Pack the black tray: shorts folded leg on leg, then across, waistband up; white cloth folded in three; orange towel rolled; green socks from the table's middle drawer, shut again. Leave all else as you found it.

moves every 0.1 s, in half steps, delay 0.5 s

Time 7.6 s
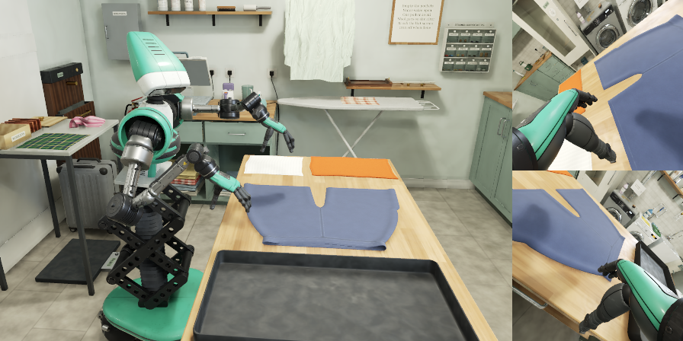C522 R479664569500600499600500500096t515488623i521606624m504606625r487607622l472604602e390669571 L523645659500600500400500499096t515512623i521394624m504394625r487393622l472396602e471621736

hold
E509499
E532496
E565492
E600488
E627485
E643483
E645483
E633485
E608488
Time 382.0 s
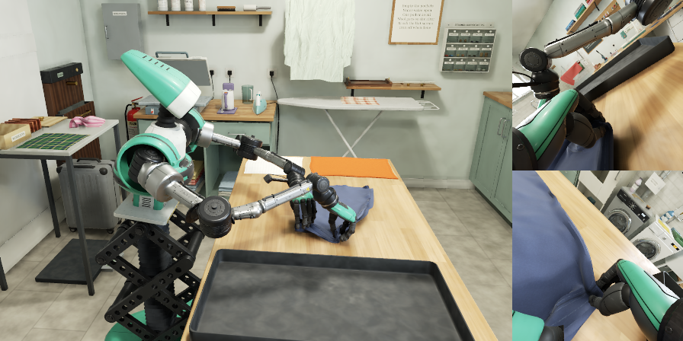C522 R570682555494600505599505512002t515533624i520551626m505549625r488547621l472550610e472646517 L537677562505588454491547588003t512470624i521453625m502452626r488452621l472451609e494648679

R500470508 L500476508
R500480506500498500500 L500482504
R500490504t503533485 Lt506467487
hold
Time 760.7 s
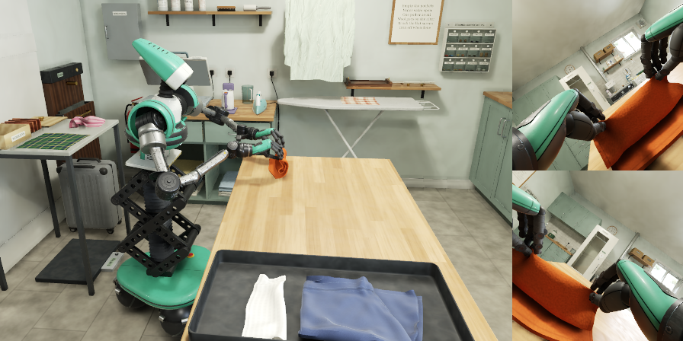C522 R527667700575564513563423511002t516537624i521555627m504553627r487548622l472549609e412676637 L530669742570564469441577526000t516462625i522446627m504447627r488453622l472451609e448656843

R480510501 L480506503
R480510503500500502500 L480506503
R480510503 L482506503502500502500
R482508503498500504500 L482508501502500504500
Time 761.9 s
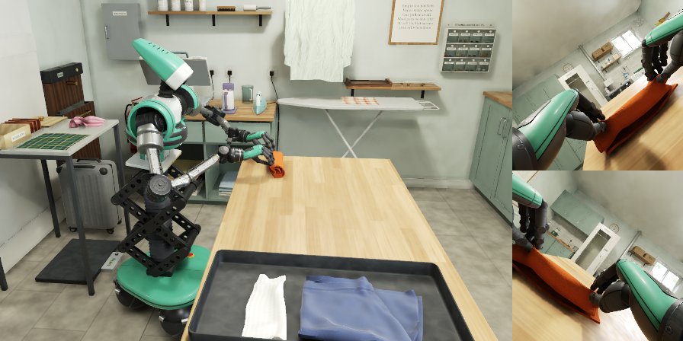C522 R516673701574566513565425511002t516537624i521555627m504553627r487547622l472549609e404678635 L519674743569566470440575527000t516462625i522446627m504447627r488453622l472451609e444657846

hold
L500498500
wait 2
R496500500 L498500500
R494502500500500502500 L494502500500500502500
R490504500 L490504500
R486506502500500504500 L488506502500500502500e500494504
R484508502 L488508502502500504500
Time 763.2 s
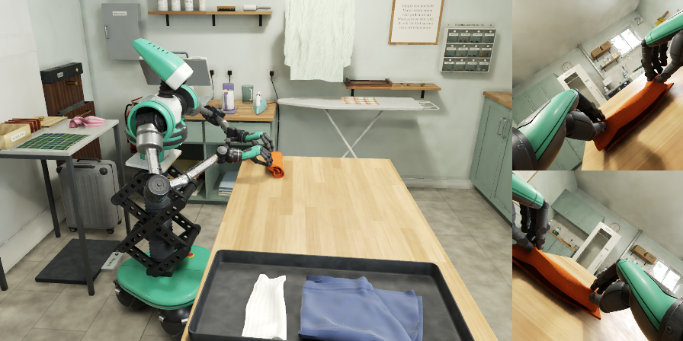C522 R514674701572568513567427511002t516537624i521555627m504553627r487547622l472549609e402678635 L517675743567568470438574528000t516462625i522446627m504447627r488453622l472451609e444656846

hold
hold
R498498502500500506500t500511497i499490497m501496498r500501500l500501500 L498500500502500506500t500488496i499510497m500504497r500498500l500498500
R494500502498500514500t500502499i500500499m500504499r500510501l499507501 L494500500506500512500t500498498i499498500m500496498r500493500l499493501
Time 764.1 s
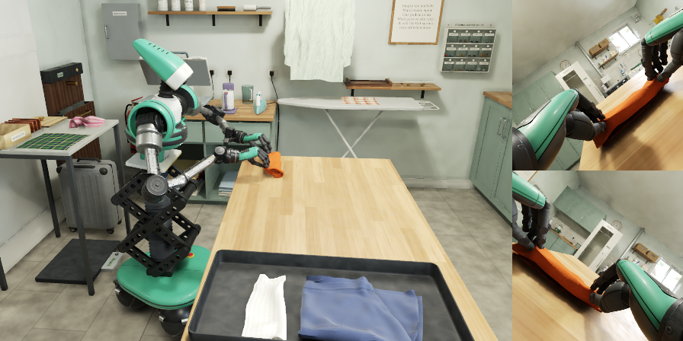C522 R511676701569571512570430512003t516537625i521555627m504553627r487548622l472550609e402677633 L515677744564571472435570529001t516463625i522447627m504447627r488452622l472450609e444655847

R496498502497496518500 L496498500509502518500
R494496502497498518500i500499500r500501500l500501500 L496496500509502518500
R496496500497498518500 L496498502508504516500
R496496500497498518500 L496496502508504516500
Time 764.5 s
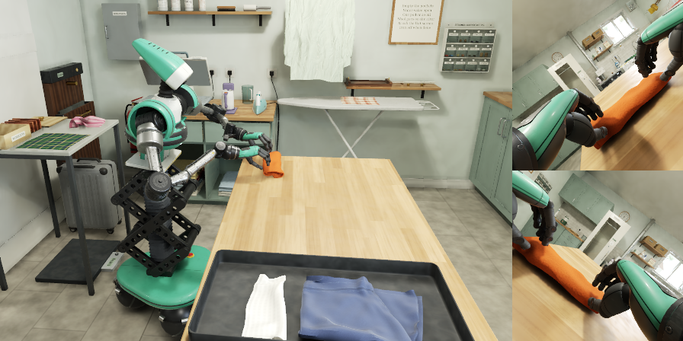C522 R510677701561579510578438513026t515526625i521567626m504567625r487564622l472569610e406673631 L513677744557578475428562532024t515474625i521435626m504435626r487434623l472432610e445653847

R496498500497498518500 L496498500506502516500
hold
L498500500502500504500
hold
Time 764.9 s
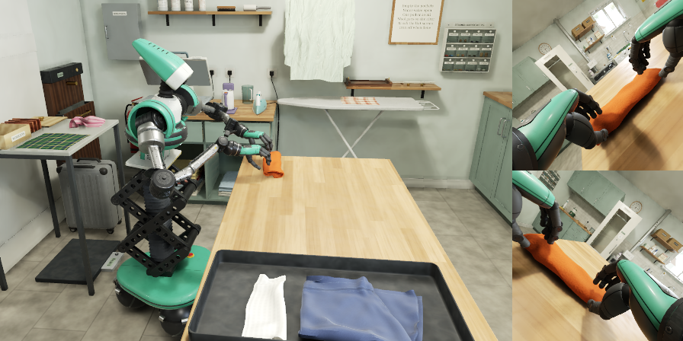C522 R508676702550586509584449516031t515524625i521570625m504570625r487570622l473571609e410670630 L512677744546586479422551536030t515476625i521431626m504431625r487430622l473428609e448650846

hold
hold
R500492502498498504500t500494500i500506501m500505501r500506500l500506500 L500492500502500504500t500504500i500496500m500495500r500496500l500496500
R502484502498498508500t500489499i500512500m500511500r500511500l501509500 L502484500502500508500t500510500i500490500m500490500r500490500l500490500
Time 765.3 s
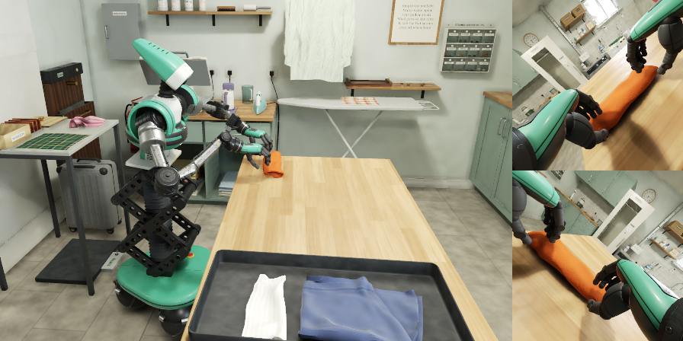C522 R507676702540591508589459518030t515524625i521569625m504570625r487570622l472572609e414668630 L511677744537591482418541540030t515476625i521431626m504431625r487430622l473428609e450648845

R504476502498498512500t500484500i500516500m500516500r500512500l500516500 L506474498504502510500t500515500i500485500m500485500r500485500l500485500
R506474502496498514500t500483500i500517500m500517500r500514500l501513499 L506472498506502514500t500517500i500483500m500484500r500483500l500484499
R506476502496498516500t500482500i500516500m500517500r500517500l500512497 L508474498508502516500t500518500i500483500m500483500r500483500l500485497
R506482502496498516500t500485500i500513500m500515500r500517500l500509496 L508482498508502516500t500516500i500484500m500484500r500486500l500488496e522478485
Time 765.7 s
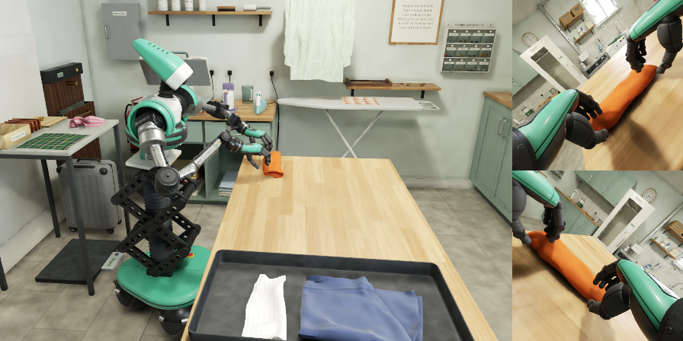C522 R507676702539592508590460519032t515523625i521570625m504571625r487571622l472573609e415668630 L511676745536592483418540540032t515477625i521430626m504430625r487429622l473427609e450648845

R508488502498498516500i500509500 L508490496506502514500r500490500
R510494502498498516500 L510494496504502516500l500496498
R512498502499500518500l499506497 L512500498504502516500
R514498502499500518500l499506497 L516498496504502516500
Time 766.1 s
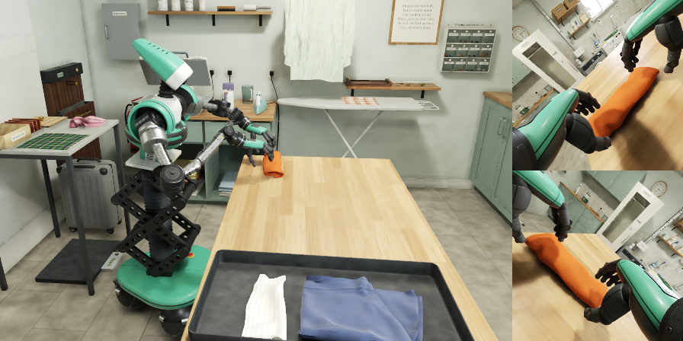C522 R508672702532595507592467521068t515506625i521589626m504589626r487586622l473589609e419666631 L511672744529595486415532542065t515493625i521413626m504413626r487412622l472409608e453645844

R516498504498498516500 L516498496504500516500
R518498503498498516500l499505498 L518498493504500516500
R520498501498498516500 L520498493506500516500
R520498501500500516500 L520498493504502516500
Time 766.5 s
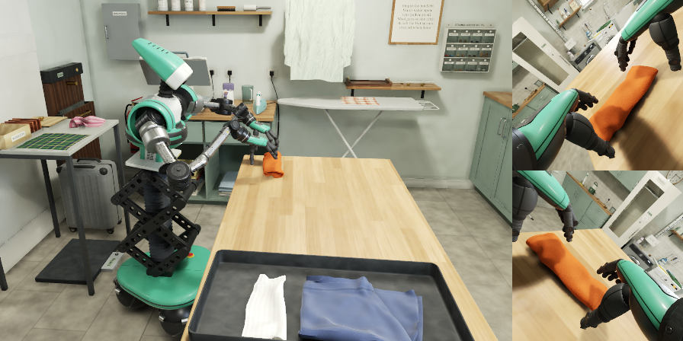C522 R509670702519598506596480522092t515493625i521600626m504601625r487600622l473594607e428663635 L513670744517598490413520545092t515506625i521399626m504400626r487400622l472400605e457642840

R516498502500500512500 L518498495504502512500
R512498502500500508500 L512500496502502508500
hold
R502498502500500502500 L502498500
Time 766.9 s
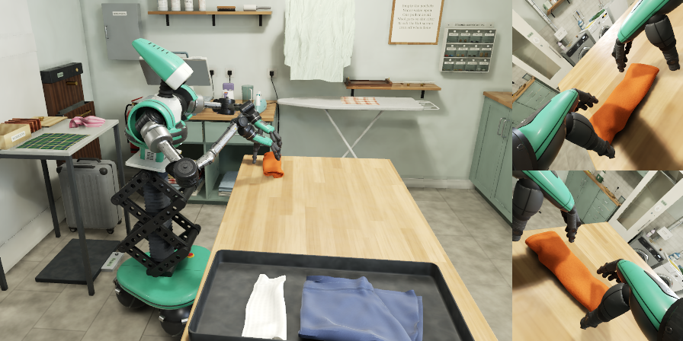C522 R513670703507600505597492523092t515493625i521600626m504601625r487600622l472599605e434661639 L516670743505600494411508546092t515506625i521399626m504400626r487400622l472400605e462641835

R500498500
hold
hold
R506504500t500494499i500506499m500506500r500507499l500504498 L504504500t500506498i500495498m500494499r500494500l500495497
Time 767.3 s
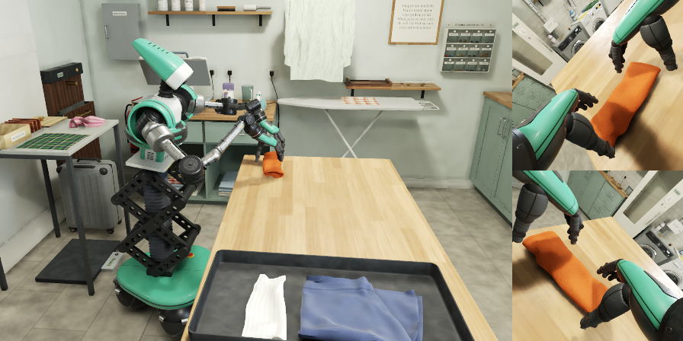C522 R515670703500600505597499523092t515493625i521600626m504601625r487600622l472600605e437660641 L519670742499600495412501547092t515506625i521399626m504400626r487400622l472400605e464640832

R512508500 L508508498
R518514499 L510514496m500495500
R518518499 L512518496
R514522500 L508520498
R506522500 L502522498
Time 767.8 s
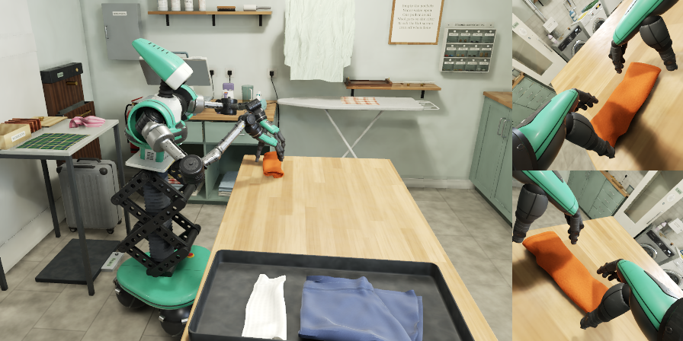C522 R515670703500600505597499523092t515493625i521600626m504601625r487600622l472600605e438660642 L519670742499600495412501547092t515506625i521399626m504400626r487399622l472400605e464640832

R500524500 L500524500l499498499
R498526500 L500526500
R500528500e492506492 L500528500
R500528500 L498530500e498506502
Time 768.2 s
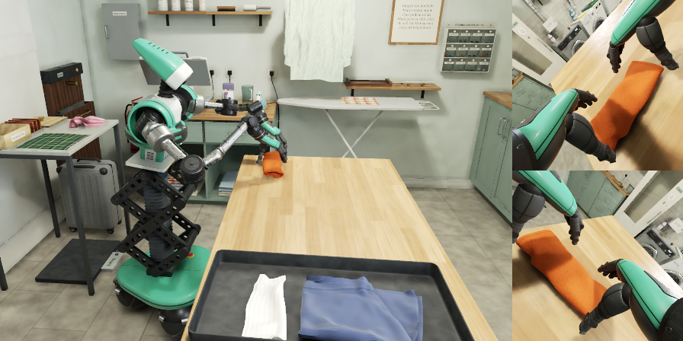C522 R519673703499600505597499523096t515488623i522606624m504606625r487607621l472604603e438661643 L521673741499600495412501547096t515512623i521394624m504394625r487394622l473398603e464642831

R500524500 L500526502
R498518500 L500514500
L498508500
hold
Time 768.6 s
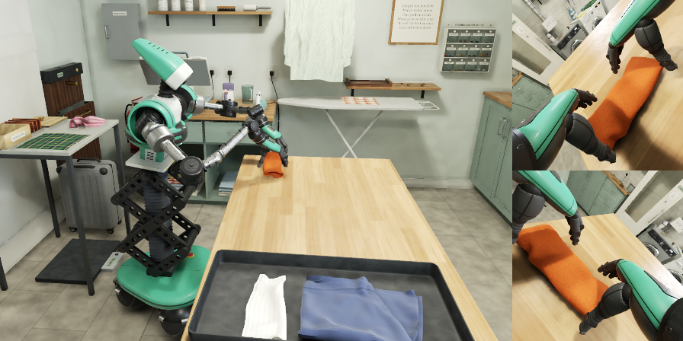C522 R519679703499600505597499523096t515488622i522606624m504606625r487607621l472604603e437662642 L522678741499600495412501547096t515512623i521394624m504394625r487394622l472396603e464644831

L500500500
hold
R500500500
Rt500507502i499493501m500497500r500496500l500498501 Lt500492502i500508502m500503500r500502500l500502501
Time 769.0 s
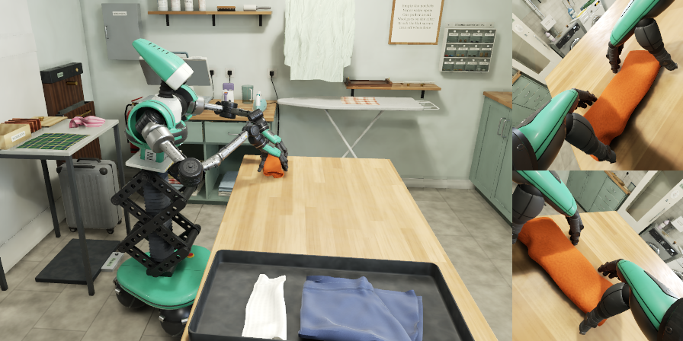C522 R519683703499600505597499523096t515488622i522606624m504606625r487607621l472604603e436663642 L521683741499600495412501547096t515512623i521394624m504394625r487394622l472396602e463645831

Rt500512502i499487501m500492500r500490500l500494503 Lt500486502i500514502m500508500r500508500l500506503
Rt500514502i500485501m500488500r500487500l500492504 Lt500484501i500516501m500512500r500511500l500508504
R500498500i500487500m500488500r500487500 Lt500488500i500512500m500512500r500511500
Ri500487500m500488500r500487500l500495502 Lt500490500i500510500m500512500r500511500l501505502
Ri500487500m500488500r500487500l501493503 Lt500488500i500512500m500512500r500511500l501507503
Rt500488498i500488500m500488500r500487500l500488502 Lt500487500i500511500m500512500r500511500l500512502
